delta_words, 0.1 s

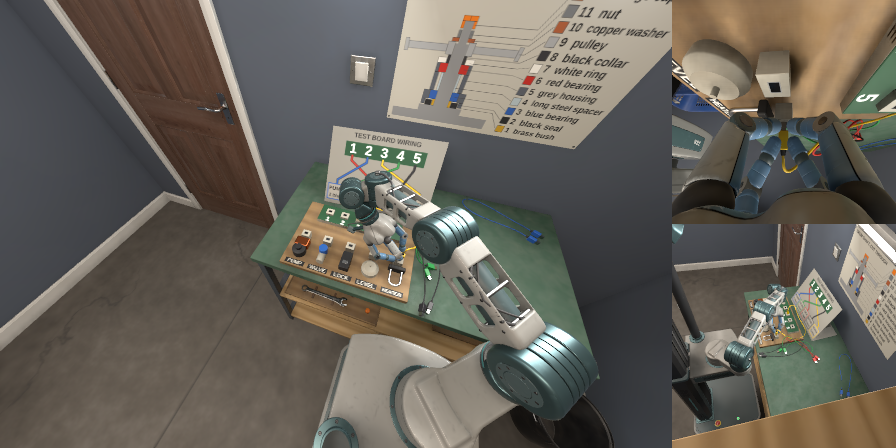R 195 634 372, 58 76 -29, 79 -44 43, 17, tips 0 -18 158, 19 0 157, 0 18 157, -17 0 157. Base. Head 20 52. Camera 707, 0 79 62, 100 0 0

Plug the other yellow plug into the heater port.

R left 1 down 1 tipaway 0 close 15t500500500i501500500m500484492r513500494 B500500500
